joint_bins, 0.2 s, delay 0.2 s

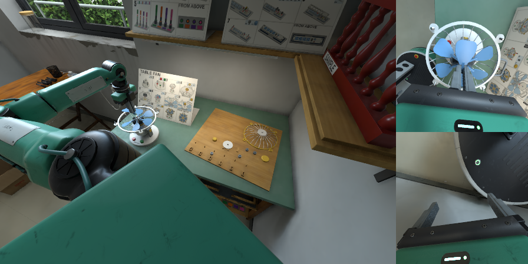R joints -52 10 -5 78 8 -26 44, -82 -305 435, 0 1 -100, 64 77 1, 110. L joints 105 119 -103 105 -96 92 101, 257 710 993, 0 -1 -100, 92 40 -1, 5. Torso joints 684. Base. Head 46 49. Camera 103 59 1473, 46 47 -75, 72 -70 0

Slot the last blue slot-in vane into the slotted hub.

128 128 128 128 128 128 128 255 127 128 124 127 128 123 128 0 128 128 128 128 128 128
